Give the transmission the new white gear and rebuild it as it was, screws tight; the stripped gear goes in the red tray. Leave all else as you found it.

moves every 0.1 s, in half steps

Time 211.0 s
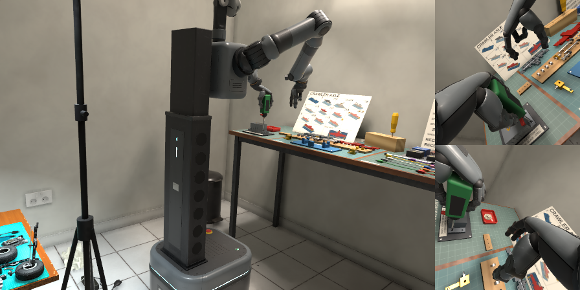C512 R614533713501600501511499599075t517501624i528592624m506592625r487540566e604439612 L574539727507600499414505449036t517482623i526430625m506430625r484413621e475473762

L500502500
L500504500
L500504500
hold
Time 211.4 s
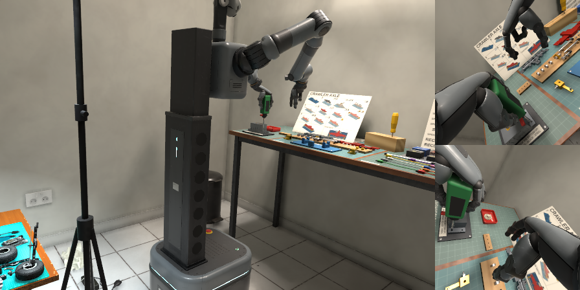C512 R614534713500600501511499599075t517501624i528592624m506592625r487540566e604439612 L574540727506600499414505449036t517482623i526430625m506430625r484413621e475474762

hold
L500486500
L500478500
L499482498
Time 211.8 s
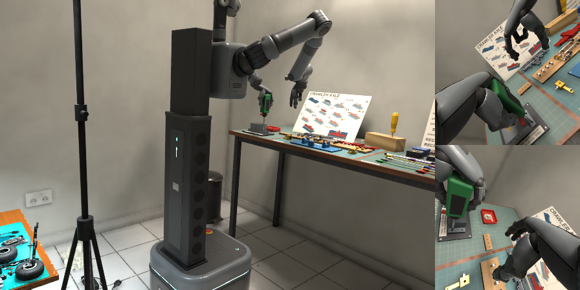C512 R614534713500600501511499599075t517501624i528592624m506592625r487540566e604439612 L574538728506600499414505449036t517482623i526430625m506430625r484413621e475473762

L499492498
hold
hold
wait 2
L499496498
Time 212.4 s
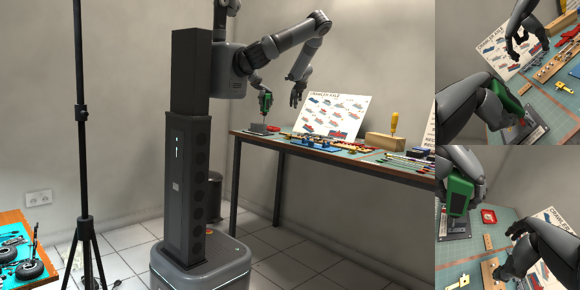C512 R614534713500600501511499599075t517501624i528592624m506592625r487540566e604439612 L574537728507600499414505449036t517482623i526430625m506430625r484413621e475473762

L499494498
hold
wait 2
L499498498
L499500498501502502500
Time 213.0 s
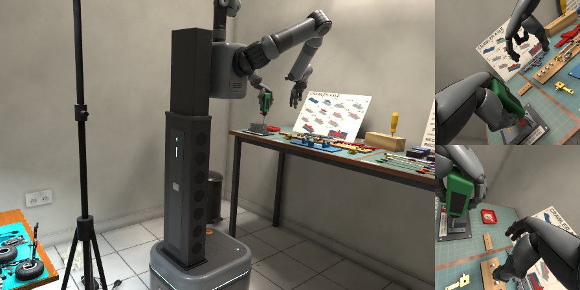C512 R614534713500600501511499599075t517501624i528592624m506592625r487540566e604439612 L574537727507600499414505449036t517482623i526430625m506430625r484413621e475472762

L500508497
L500514497
L499518498
L500516500
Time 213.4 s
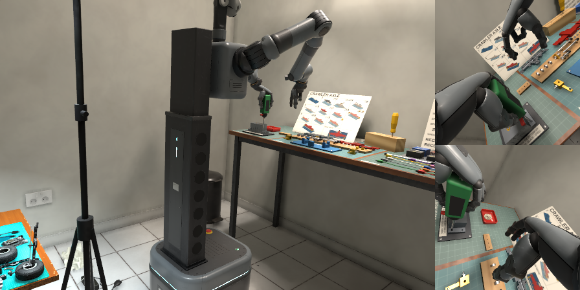C512 R614534713500600501511499599075t517501624i528592624m506592625r487540566e604439612 L574540727506600500414505450036t517482623i526430625m506430625r484413621e476474762

L500510500
hold
hold
hold
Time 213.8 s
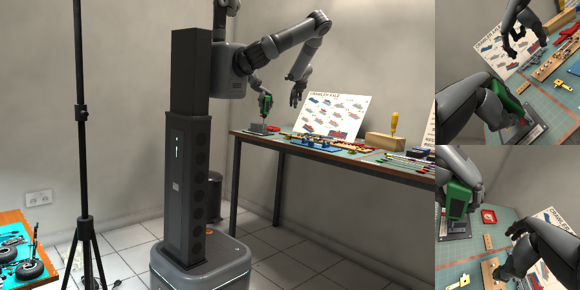C512 R614533713501600501511499599075t517501624i528592624m506592625r487540566e604439612 L574541727506600500414505450036t517482623i526430624m506430625r484413621e476474762

hold
L498506501
hold
hold
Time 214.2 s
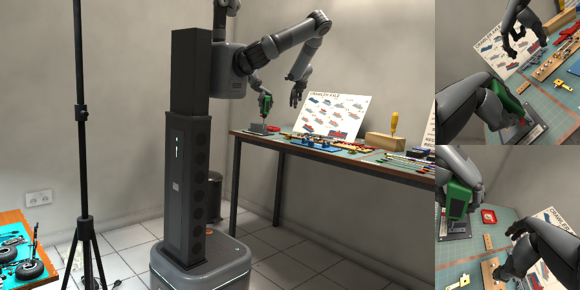C512 R614533713501600501511499599075t517501624i528592624m506592625r487540566e604439612 L574541727506600500414505450036t517482623i526430624m506430625r484413621e476474762

hold
L500506500
hold
L498506501
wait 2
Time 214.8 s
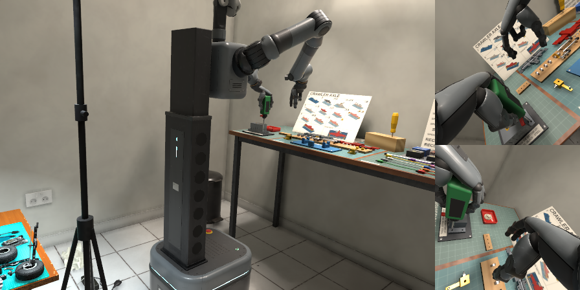C512 R614533713501600501511499599075t517501624i528592624m506592625r487540566e604439612 L574541727506600500414505450036t517482623i526430624m506430625r484413621e476474762

hold
L498508501
hold
hold
hold
L498510501
hold
hold
hold
L498512501
hold
hold
hold
hold
L498514501
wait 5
L498516501
hold
hold
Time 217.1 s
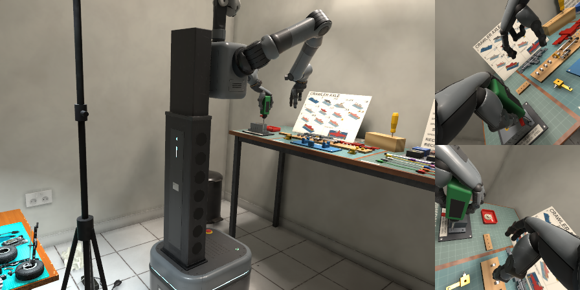C512 R614533713501600501511499599075t517501624i528592624m506592625r487540566e604439612 L574541727506600500414505450036t517482623i526430624m506430624r484413621e476475762

L500518503
hold
hold
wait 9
L498508501500502500500
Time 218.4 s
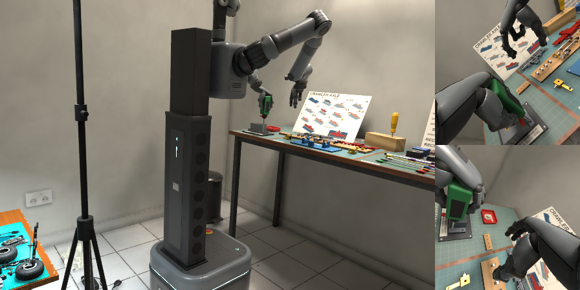C512 R614533713501600501511499599075t517501624i528592624m506592625r487540566e604439612 L574541727506600500414505450036t517482623i526430624m506430624r484413621e476475762

L498498501
L498492501
L498486501
L498486501
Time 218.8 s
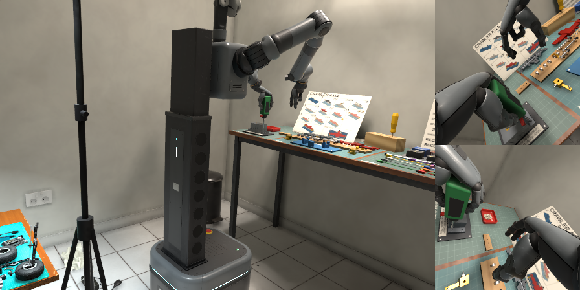C512 R615534713500600501511499599075t517501624i528592624m506592625r487540566e604439612 L574541727506600500413505450036t517482623i526430625m506430625r484413621e476474762

hold
L499486498
hold
hold
L500492500
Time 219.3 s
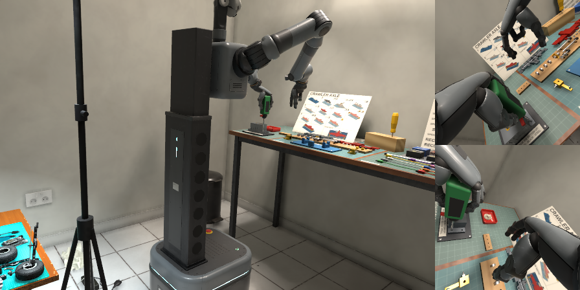C512 R614534713500600501511499599075t517501624i528592624m506592625r487540566e604439612 L574540727506600499413505450036t517482623i526430624m506430625r484413621e475474762

L497498500
L497502500
L500498500
L500494500
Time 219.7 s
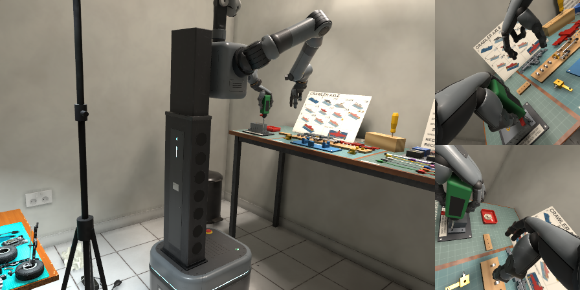C512 R614534713500600501511499599075t517501624i528592624m506592625r487540566e604439612 L574540727506600500413505450036t517482623i526430624m506430625r484413621e475474762

hold
hold
hold
L500488500
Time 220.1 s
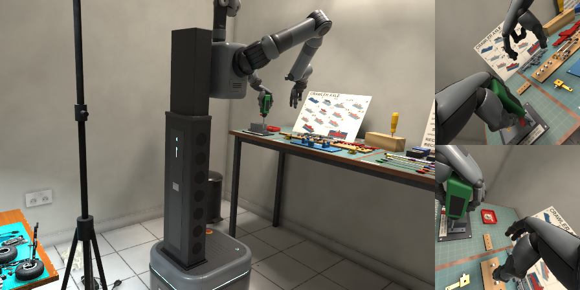C512 R614533713501600501511499599075t517501624i528592624m506592625r487540566e604439612 L574539727506600500413505450036t517482623i526430624m506430625r484413621e475474762

L500478500
L499482498
hold
L499498498
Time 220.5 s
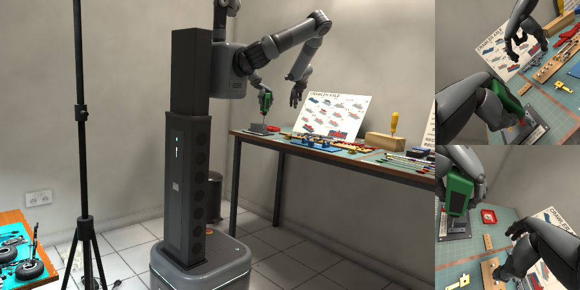C512 R614534713501600501511499599075t517501624i528592624m506592625r487540566e604439612 L574536727506600500413505450036t517482623i526430624m506430625r484413621e475472762

hold
R501500494 L500496500
R498504476500496500500e508506475 L500486500
R497508451500492500500e513516449 L500472500
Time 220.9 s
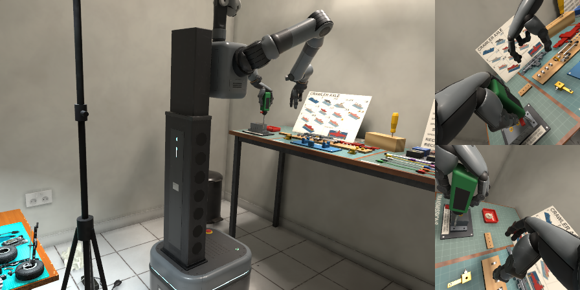C512 R614534710501600501509499600075t517501624i528592624m506592625r487540566e604439610 L574535728506600500413505450036t517482623i526430624m506430625r484413621e475472762

R496512424500486500500e515530416 L500456497
R493514405500480500500e510538397 L497448500500498500500
R494514397500476500500e496526398 L480452513498486501500
R493516395500474500500e485520404 L458466531500472503500
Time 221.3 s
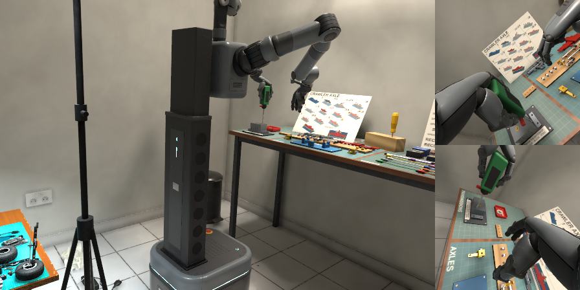C512 R613538690501600501494499600075t517501624i528592624m506592625r487540566e606446590 L571526729506600499417504444036t517482623i526430624m506430625r484413621e472467762

R490516398499472498500 L439476549500466503500
R490516401497468500500 L428482560500466503500
R491516399498466501500 L422490562500466503500
R493516398498466501500 L422492565500466503500
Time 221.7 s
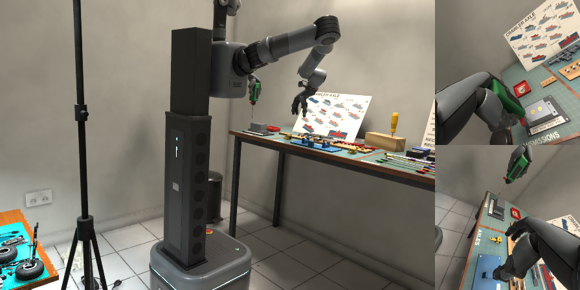C512 R612541671501600501475499597075t517501624i528592624m506592625r487540566e600451571 L558523740504600500431503427036t517482623i526430624m506430625r484413621e458463760

R494518397498464501500 L420494567500468503500
R494518397498464501500 L420494567500470503500
R494516397498464501500 L420496564500472503500
R494516397498464501500 L422496565500474503500
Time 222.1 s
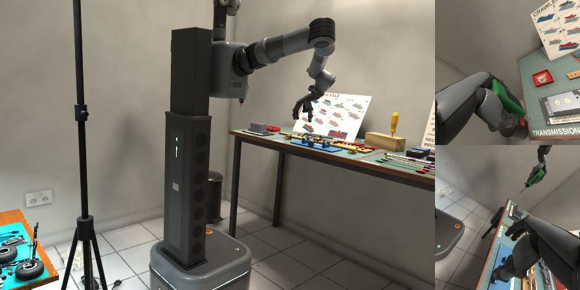C512 R610545646501600501448499585075t517501624i528592624m506592625r487540566e591456558 L539522756503600500451502413036t517482623i526430624m506430625r484413621e441458753

R496516396497466500500 L420498567500474503500
R496518396497466500500 L420496567500474503500
R496518396498466501500e456516461 L419496565498474501500
R494518397498468501500 L420496567498476501500
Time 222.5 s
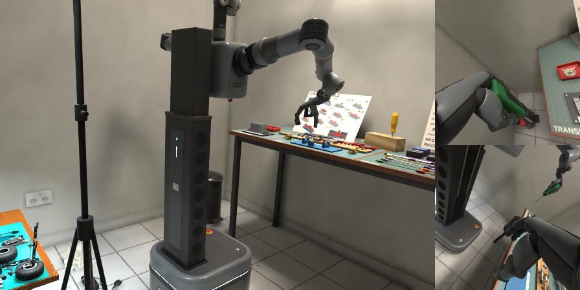C512 R608549624501600502429500570075t517501624i528592624m506592625r487540566e582459549 L522522771502600500469500405036t517482623i526430624m506430625r484413621e427454743

R494516397497470500500 L422496565500478503500
R496516396497472500500 L422496565500478503500
R496518396498474501500 L420496567500478503500e470492463
R497518400498478501500 L423494564501482502500
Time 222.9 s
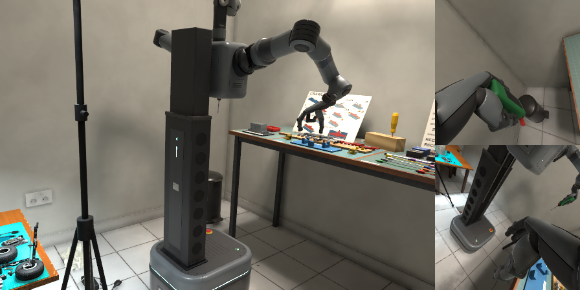C512 R607552602501600502416500555075t517501624i528592624m506592625r487540566e572461542 L505521785501600500484500401036t517482623i526430624m506430625r484413621e420451733

R497514416497484500500 L437494553501486502500
R497510436497488500500 L452496539501490502500
R500506464 L473496521500494500500
hold
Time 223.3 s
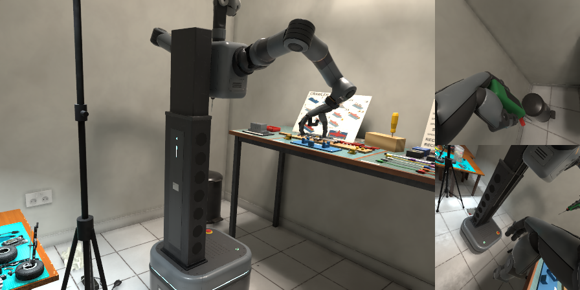C512 R606554591501600501413501549075t517501624i528592624m506592625r487540566e567461540 L496521793501600500491500400036t517482623i526430624m506430625r484413621e417449729

hold
hold
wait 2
Ri500501500m500499500
Rt500497500i500504501m500487497
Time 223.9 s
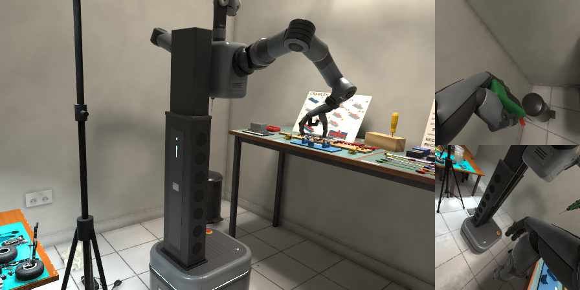C512 R606554591501600500413501549075t517501624i528592624m506592625r487540566e567461540 L497521792500600500491500400036t517482623i526430624m506430625r484413621e417449729

Rt500492500i501509501m500468484
Rt500489499i501510499m500457463
Rt500490498i501508498m500469458
Rm500486474
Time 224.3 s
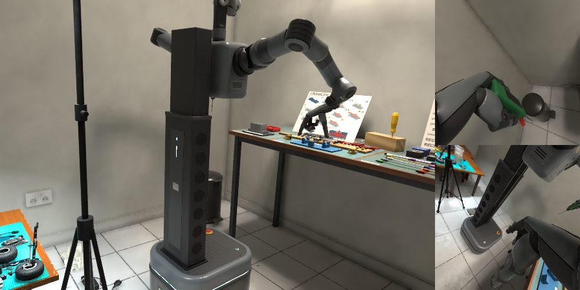C512 R606554591501600500413501549069t517491623i529602624m506551597r487540566e567461540 L497521792500600500491500400036t517482623i526430624m506430625r484413621e417449729

L500496500
Rm500499494
hold
R500502497 L499500498
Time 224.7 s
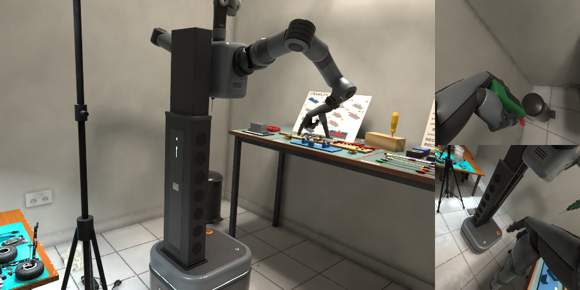C512 R606554591501600500413501549071t517487622i529606623m506544577r487540566e567461540 L497521793500600500491500400036t517482623i526430624m506430625r484413621e417449729

R500506497e500508500 L499504498e500508500
R500514500e500516500 L500512500e498518501
R500522500e500524500 L502518499e500524500
R500528500e500530500 L500526500e500530500
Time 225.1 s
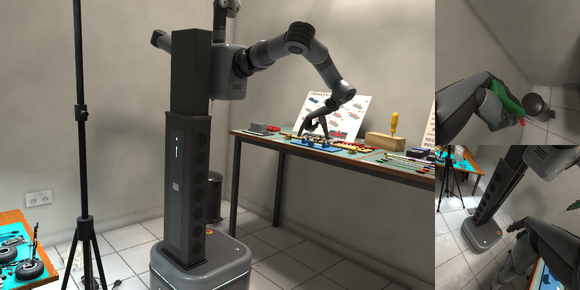C512 R606557591501600500413501549072t517487622i529606623m506544575r487540566e567464540 L497524793501600500491500400036t517482623i526430624m506430625r484413621e417453729

R500534500e500536500 L499532498e500536500
R499542498e503538500 L500538500e500538500
R499548498e505538503 L499546498e501538502
R500546500e505538503 L500544500e501538502
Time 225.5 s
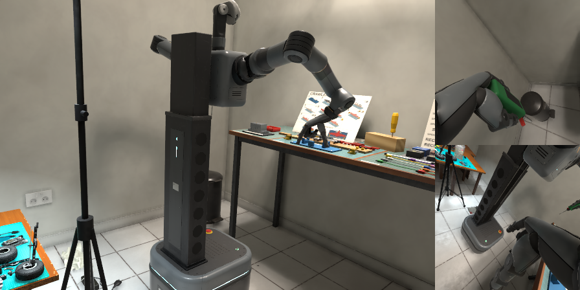C512 R606566591501600500413501549072t517487622i529606623m506544575r487540566e568472540 L496533792500600500491500400036t517482623i526430624m506430625r484413621e417460729

R502542499e504538502 L502540499e501540502
R502540499e500540500 L500536500e500540500
R500538500e500540500 L500536500e500538500
R499536498e499540498 L500534500e500538500
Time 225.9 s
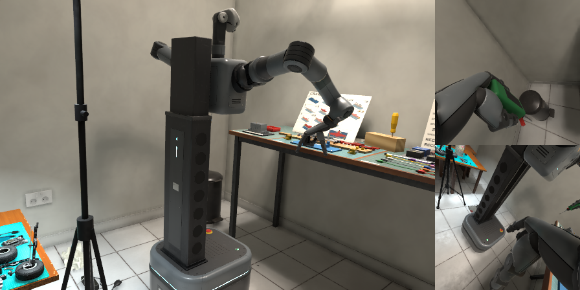C512 R606575591501600500413501549072t517487622i529606623m506544575r487540566e568480541 L497542793500600500491500400036t517482623i526430624m506430625r484413621e417469729

R499534498e499538498 L502532499e499538498
R500538500e501538502 L500536497e499538498
R500540500e501540502 L499536498e500538497
R500542500e500542500 L500538500e500542500
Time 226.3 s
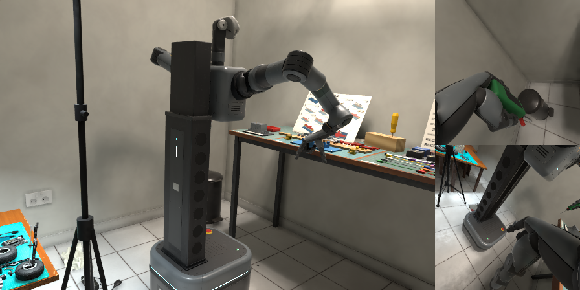C512 R606583591501600500413501549072t517487622i529606623m506544575r487540566e568488541 L497550792500600500491500400036t517482623i526430624m506430625r484413621e417477729

R500540500e500542500 L500538500e500542500
R499542498e501542502 L500540500e500540500
R500542497e500542500 L499540498e500542500
R500540497e500542500 L500536500e500540500
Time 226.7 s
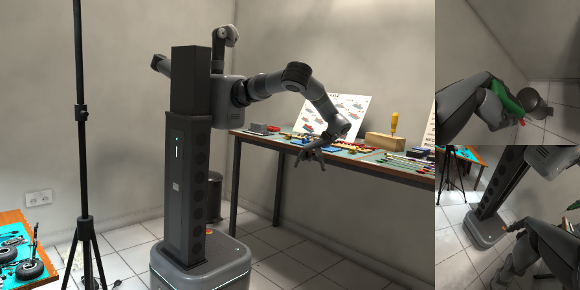C512 R606591591501600500413501549072t517487622i529606623m506544575r487540566e568497541 L497558793500600500491500400036t517482623i526430624m506430625r484413621e417486729

R500538500e500540500 L500536500e500540500
R500538500e500540500 L500536500e500540500
R500540500e501540502 L500536497e500540500
R500540500e501540502 L500536497e500538500
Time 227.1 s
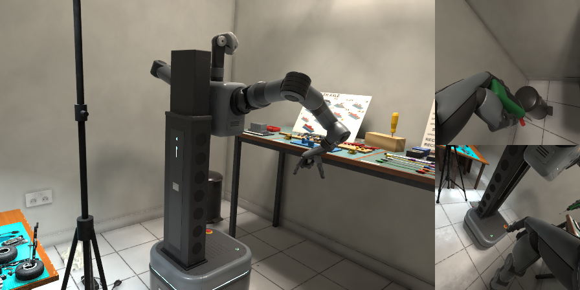C512 R606601591501600500413501549072t517487622i529606623m506544575r487540566e568506541 L497567792500600500491500400036t517482623i526430624m506430625r484413621e417495729

R500536500e500538500 L500534500e499538498
R500538500e500538500 L500538500e500538500
R499536498e500540500 L500534500e500538500
R500536500e500538500 L500534500e499538498
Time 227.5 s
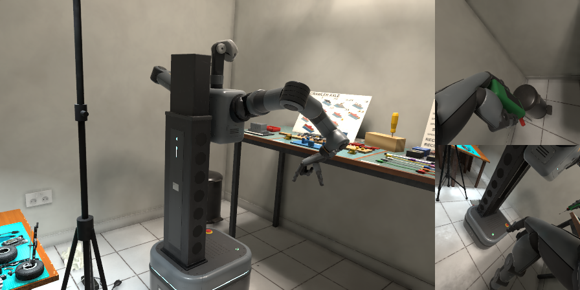C512 R606609591501600500413501549072t517487622i529606623m506544575r487540566e568514541 L497576792500600500491500400036t517482623i526430624m506430625r484413621e417503729

R502540499e501540502 L500536500e500538500
R500540500e501540502 L499538498e500538500
R500538500e500538500 L500534500e499538498
R500538500e500538500 L500536500e499540498
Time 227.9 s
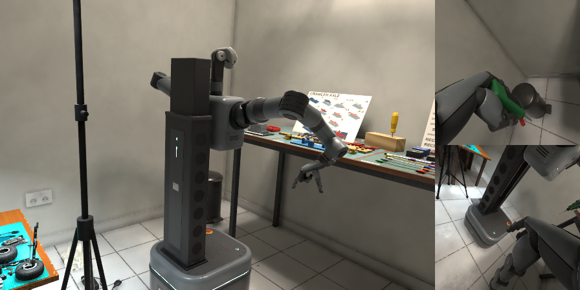C512 R606616591501600500413501549072t517487622i529606623m506544575r487540566e568522541 L497583792500600500491500400036t517482623i526430624m506430625r484413621e417511729

R499540498e500542500 L499538498e500540500
R499536498e499540498 L500534497e500538500
R500536500e500536500 L500532500e500536500
R500536500e501536502 L500534500e502536499
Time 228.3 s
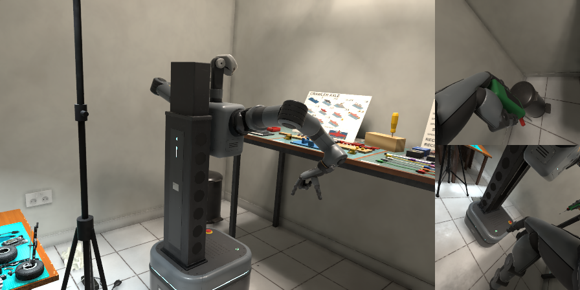C512 R606625591501600500413501549072t517487622i529606623m506544575r487540566e568530541 L497592792500600500491500400036t517482623i526430624m506430625r484413621e417519729

R500540500e500540500 L500538500e502540499
R500540500e500544500 L500538500e499542498
R499542498e500542500 L500538500e500542500
R499540498e500542500 L499538498e500542500
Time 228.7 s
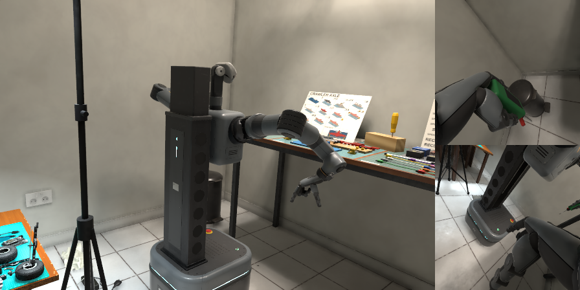C512 R606633591501600500413501549072t517487622i529606623m506544575r487540566e568539541 L497599793500600500491500400036t517482623i526430624m506430625r484413621e417528729

R500538500e499542498 L500534500e499540498
R500530500e496542498 L500528500e498540497
R502524499e495534497 L500522500e498534497
R500516500e497522500 L500514497e499520498
